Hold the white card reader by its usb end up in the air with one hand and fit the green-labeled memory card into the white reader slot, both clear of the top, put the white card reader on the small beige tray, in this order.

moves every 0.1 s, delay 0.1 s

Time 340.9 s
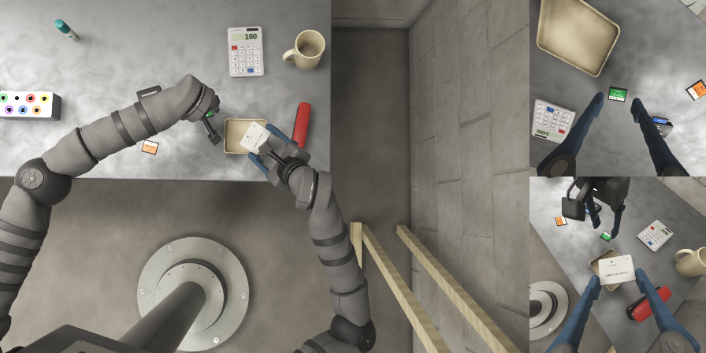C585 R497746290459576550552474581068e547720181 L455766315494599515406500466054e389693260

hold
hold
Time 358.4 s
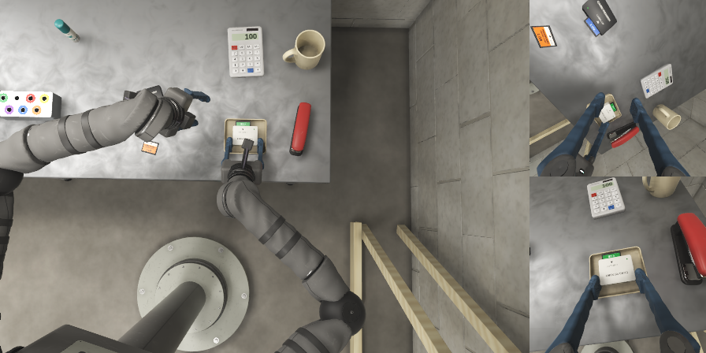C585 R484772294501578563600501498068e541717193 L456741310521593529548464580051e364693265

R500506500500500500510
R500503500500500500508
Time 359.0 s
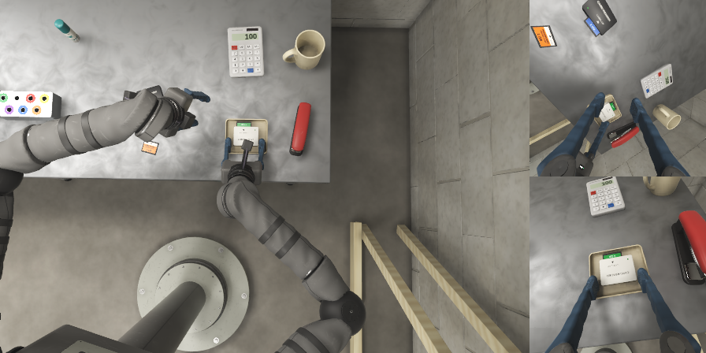C585 R485773295501577563600500498077e541716193 L456741310521593529548464580051e364693265

hold
hold
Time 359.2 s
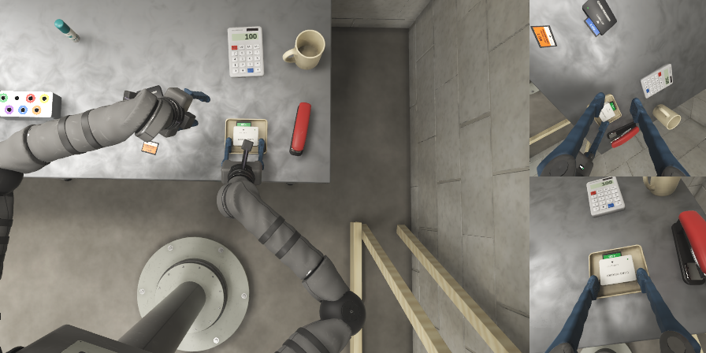C585 R485773295501577564600500498075e541716193 L456741310521593529548464580051e364693265

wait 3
R500498499
R500491499
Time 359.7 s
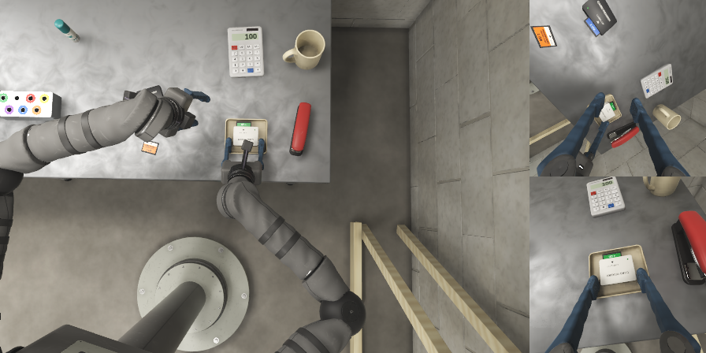C585 R484773295501577564600500498075e541717193 L456741310521593529548464580051e364693265

R500478499498500501500
R500466500496500501500
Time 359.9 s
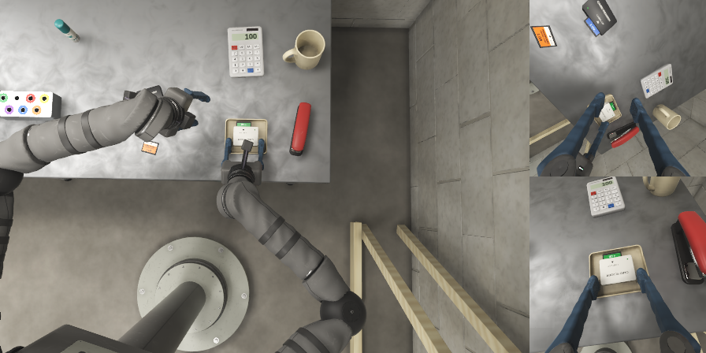C585 R485772294501577563600500498075e541716193 L456741310521593529548464580051e364693265

R500461498491501500500
R500461494485501500500
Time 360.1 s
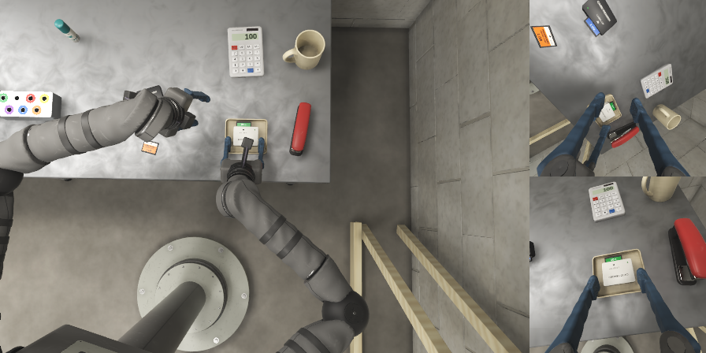C585 R485766294501579562600501498075e542713193 L456741310521593529548464580051e364693265

R499463487481501499500
R498466481480500500500
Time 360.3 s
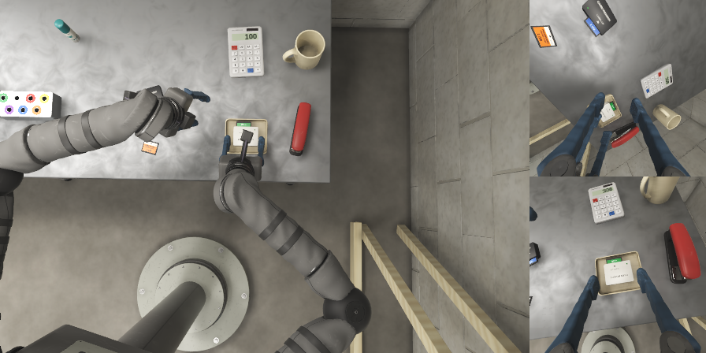C585 R485760293501584555600500497075e542708196 L456741310521593529548464580051e364693265

R498472479481500500500
R498478480484500500500
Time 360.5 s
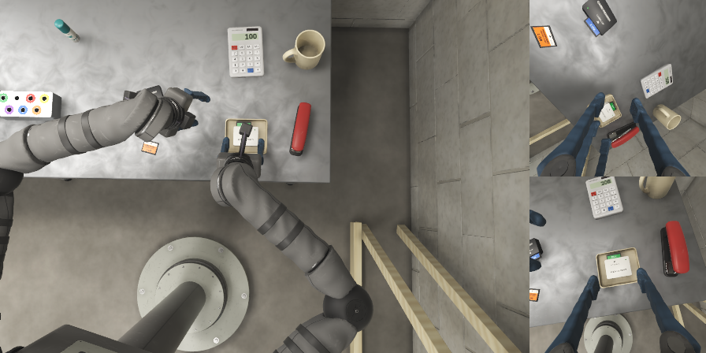C585 R484754290502589545600500497075e541701199 L456741310521593529548464580051e364693265

R499486486
hold
